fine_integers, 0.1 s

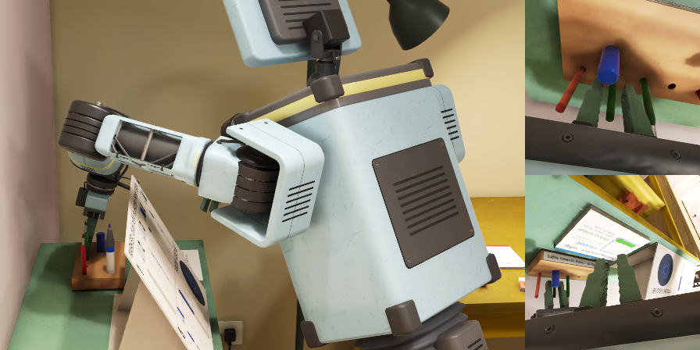R 464 -36 119, -15 62 -77, -97 -24 0, 13. L 607 209 64, 17 18 -97, -74 67 0, 24. Base. Camera -867 1301 762, 63 -72 -29, -75 -66 3
46394,-3643,11921,-20564,16147,7487,1336,60705,20862,6421,-11794,26553,1471,2368,0,0,0

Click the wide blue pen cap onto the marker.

46393,-3647,11925,-20564,16147,7485,1336,60364,20395,8332,-11757,26955,1285,3368,-6,1,1
